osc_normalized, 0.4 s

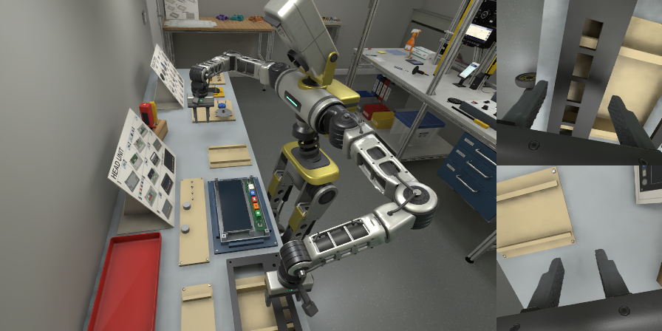R 380 -290 1032, 0 0 -100, 98 -19 0, 40. L 355 496 907, 0 0 -100, 98 -19 0, 76. Base. Camera 596 741 1645, -31 -70 -64, -93 37 5

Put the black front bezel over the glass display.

[0.000, 0.000, 0.000, 0.000, 0.000, 0.000, 0.27, -0.001, 0.000, -0.047, 0.000, 0.000, 0.000, -0.37, 0.000, 0.000, 0.000]
